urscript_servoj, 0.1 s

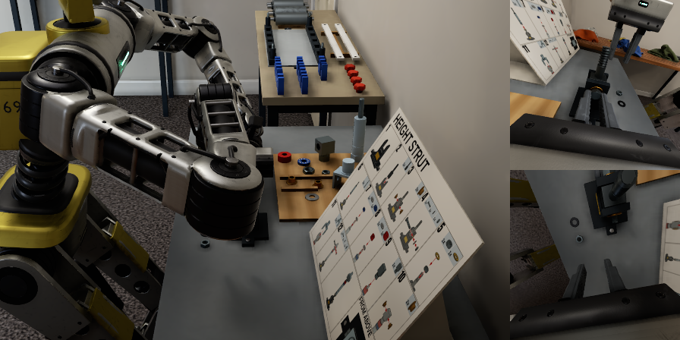R joints 77 39 -88 136 -101 93 8, 271 -105 97, 0 -1 -100, 100 -1 0, 34. L joints 63 55 -108 110 0 28 -131, 323 36 55, -1 -97 -23, -100 1 0, 16. Torso joints 335. Base. Camera 308 -1038 669, 3 89 -46, 100 -3 0
servoj([1.3491, 0.6736, -1.5434, 2.3818, -1.7687, 1.6248, 0.1407]) # right
rq_move(177) # right
servoj([1.0999, 0.9583, -1.8895, 1.9199, -0.0036, 0.4820, -2.2875]) # left
rq_move(218) # left
set_torso([0.335])
set_base([0.000, 0.000, 0.0000])

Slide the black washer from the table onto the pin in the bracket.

servoj([1.3043, 0.4749, -1.5957, 2.3280, -1.8420, 1.6280, 0.2889]) # right
servoj([1.1004, 0.9533, -1.8882, 1.9224, -0.0023, 0.4744, -2.2863]) # left
rq_move(255) # left
set_base([0.000, 0.000, -0.0001])
